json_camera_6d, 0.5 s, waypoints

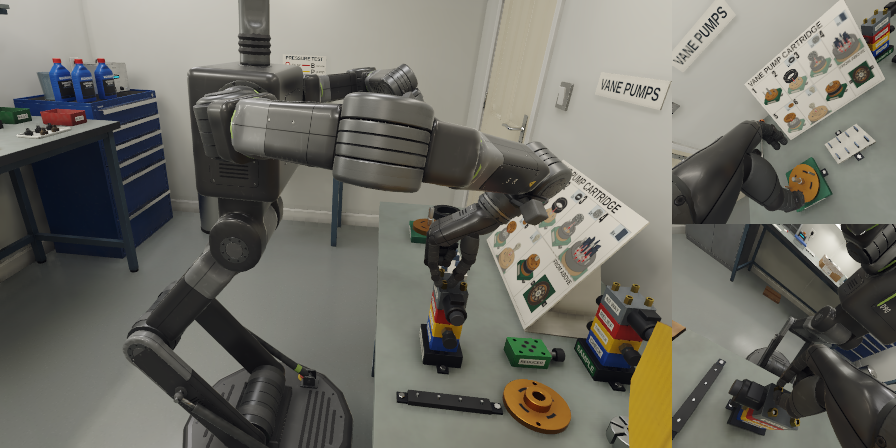R 185 95 680, -4 91 41, -98 -12 18, 0, tips 16 37 124, 17 57 126, 6 44 72, -10 40 64, -21 39 58. L 254 -162 1063, -3 91 41, -99 -8 8, 72, tips 15 -3 125, 23 -90 126, 6 -91 126, -10 -40 66, -22 -39 59. Base. Camera 530, 4 -91 -41
{"right": {"position": [0.185, 0.095, 0.680], "rotation": [-0.215, 0.394, -0.893, -0.976, -0.120, 0.182], "gripper": 0.000, "thumb": [0.016, 0.037, 0.124], "index": [0.017, 0.057, 0.126], "middle": [0.006, 0.044, 0.072], "ring": [-0.010, 0.040, 0.064], "little": [-0.021, 0.039, 0.058]}, "left": {"position": [0.254, -0.162, 1.063], "rotation": [-0.109, 0.408, -0.907, -0.993, -0.077, 0.085], "gripper": 0.072, "thumb": [0.015, -0.003, 0.125], "index": [0.023, -0.090, 0.126], "middle": [0.006, -0.091, 0.126], "ring": [-0.010, -0.040, 0.066], "little": [-0.022, -0.039, 0.059]}, "base": [0.000, 0.000, 0.000]}

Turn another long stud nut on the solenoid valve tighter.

{"right": {"position": [0.185, 0.095, 0.680], "rotation": [-0.207, 0.395, -0.895, -0.978, -0.119, 0.174], "gripper": 0.000, "thumb": [0.019, 0.066, 0.110], "index": [0.022, 0.024, 0.109], "middle": [0.006, 0.044, 0.066], "ring": [-0.010, 0.040, 0.059], "little": [-0.021, 0.040, 0.054]}, "left": {"position": [0.254, -0.163, 1.064], "rotation": [-0.109, 0.408, -0.907, -0.993, -0.076, 0.085], "gripper": 0.073, "thumb": [0.015, -0.002, 0.125], "index": [0.023, -0.091, 0.126], "middle": [0.006, -0.091, 0.126], "ring": [-0.010, -0.040, 0.066], "little": [-0.021, -0.039, 0.059]}, "base": [0.000, 0.000, -0.001]}
